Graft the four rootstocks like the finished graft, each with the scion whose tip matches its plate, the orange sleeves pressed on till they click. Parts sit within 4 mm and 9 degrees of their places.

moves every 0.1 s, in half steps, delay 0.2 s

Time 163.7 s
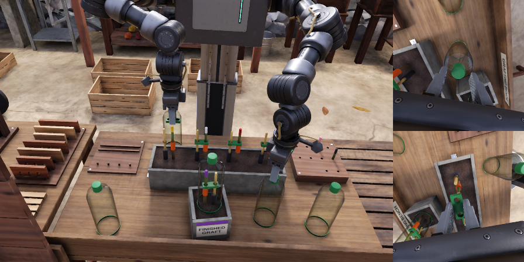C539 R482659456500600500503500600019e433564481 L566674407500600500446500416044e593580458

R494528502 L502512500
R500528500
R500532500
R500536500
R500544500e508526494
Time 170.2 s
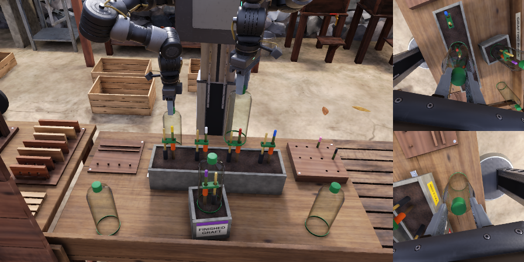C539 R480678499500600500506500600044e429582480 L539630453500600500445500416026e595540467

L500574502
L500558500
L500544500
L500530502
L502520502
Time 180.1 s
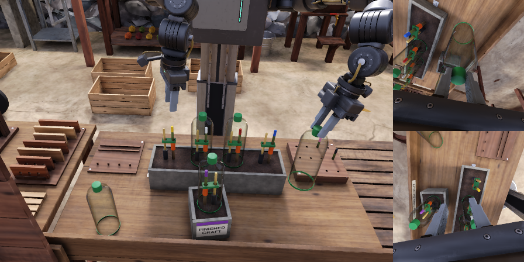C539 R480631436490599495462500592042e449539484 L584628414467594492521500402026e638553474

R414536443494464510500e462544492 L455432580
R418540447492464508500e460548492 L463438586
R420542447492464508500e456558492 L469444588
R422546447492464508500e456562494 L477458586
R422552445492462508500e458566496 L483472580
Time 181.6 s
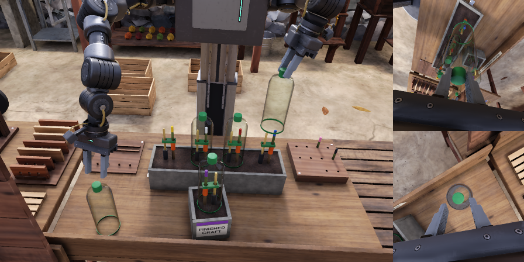C539 R430667401490594468405501532042e429577480 L569609451467594493521500402026e647543484

R500500500
hold
L500500500
R500506500 L500506502
R500516496502498502500 L500518502
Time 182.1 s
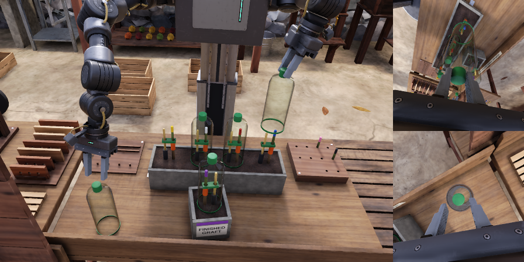C539 R430668401490594467405501532042e429577480 L569609451467594493521500402026e647543484

R498530492 L500538502
R498540486 L502558500500500502500
R496538488e520548494 L502574498
R498528490e518540498 L500584500
R496516496e510524500 L500588502
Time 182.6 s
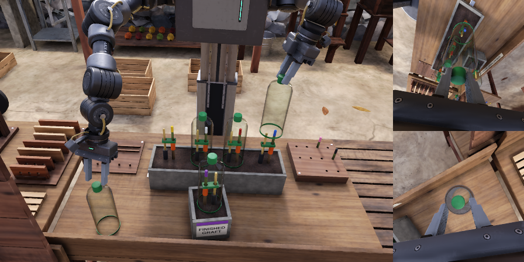C539 R430674399489594468405500531042e434586478 L569618451466594493520500402026e649551482

L500588502
L500584502
L500578502e494544486
L502566502e494534490
L500550500
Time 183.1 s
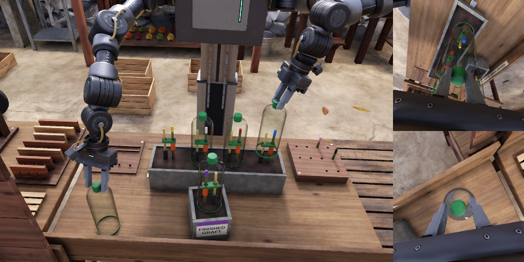C539 R429677398489594468405500531042e435589478 L569641451466594493520500402026e648564477

L500534500
L500524502
L500514502
hold
hold
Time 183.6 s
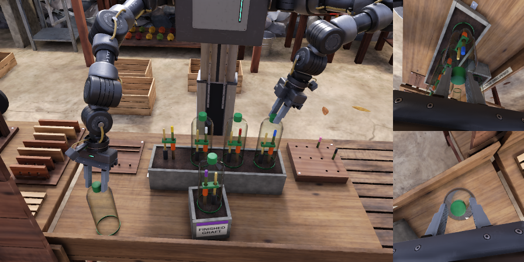C539 R429677398489594468405500531042e435589478 L569652451466594493520500402026e648569476

R500500500500500500477 L500500500500500500516
L500502500
hold
hold
L500498500
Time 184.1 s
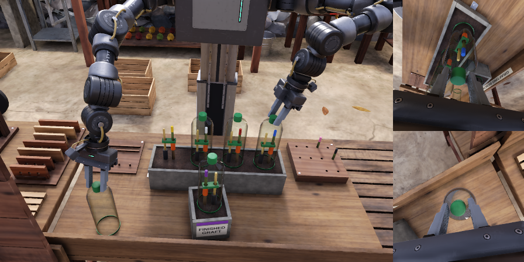C539 R429677398489594468405500531027e435589478 L569653451466594493520500402042e648570476

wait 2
R500492500500500500490 L500492500
R500482500 L500480500
R500460502 L502464502
R502438504 L504452502500500498500
R508416512 L512458502500500494500
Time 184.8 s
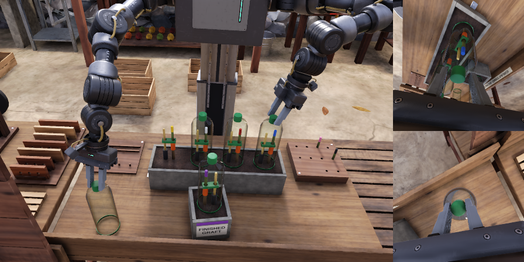C539 R429675398489594468405500531026e434586478 L569650451466594493520500402042e648567477

R518408524 L526478504502500492500
R528404534 L548504506504500486500
R538410542 L574526509504500478500e508492508
R544416550 L590544509504500474500e510498508
R550420556 L596554511506500472500
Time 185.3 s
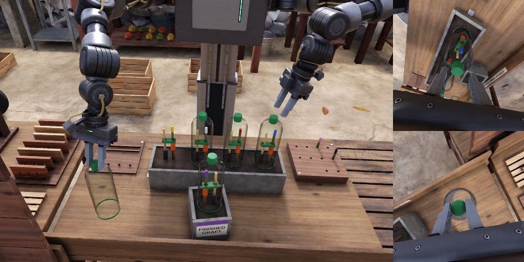C539 R434652403489594467405500531026e425567483 L576645452474596495520500402042e650563479

R551424562 L586554511506500472500
R553430564 L568546509504500476500
R553432564e494444522 L544536504502500482500
R555434564e504432524 L524526502502500488500
R557436566e512428524 L510516502
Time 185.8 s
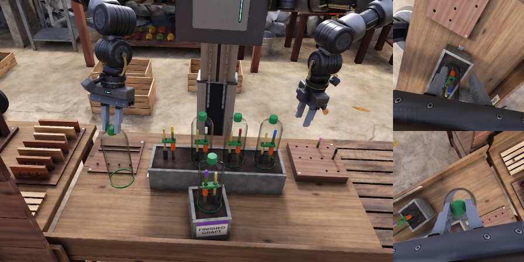C539 R447632418489594467405500531026e419552490 L598658455496600500521500402042e651566479

R559438569e520420528
R559440571e522428526
R561442571e528426530
R561446571500502498500e532430530
R561450571e532438528
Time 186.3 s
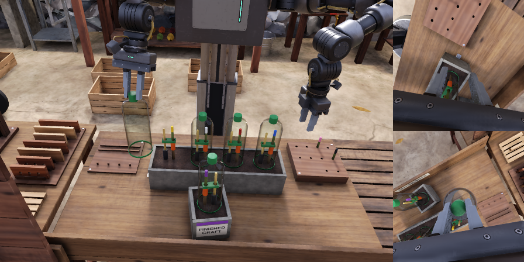C539 R461616436489594467405500531026e424533497 L600660455500600500521500402042e650567478

R555458564e530454520
R550470554e530462516
R540488542e532466514
R530506530502500500500e528476508
R518516516e518492498
